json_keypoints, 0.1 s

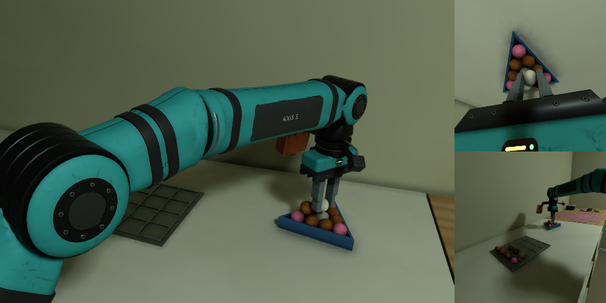R 957 -172 74, 0 0 -100, -92 39 0, 26. Camera 166 -444 558, 76 50 -42, 56 -83 5
{"arm": {"points": [957.0, -171.8, 193.7, 977.9, -181.2, 73.7, 935.8, -163.1, 73.8]}}

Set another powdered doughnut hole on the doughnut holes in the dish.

{"arm": {"points": [956.3, -171.4, 178.7, 977.0, -180.1, 58.7, 935.6, -162.3, 58.7]}}
